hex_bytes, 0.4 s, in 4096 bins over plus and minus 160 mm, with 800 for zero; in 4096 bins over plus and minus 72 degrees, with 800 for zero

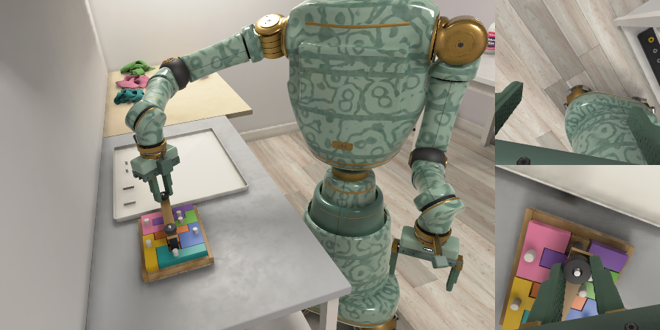R -256 510 749, 0 100 0, 62 0 78, 27. L 356 664 572, 0 100 0, -89 0 45, 110. Base. Camera 1373, -4 51 86, 100 7 0

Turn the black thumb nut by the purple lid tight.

8037FD7FD7FE7FE8BED4D800800800800800800000800800800
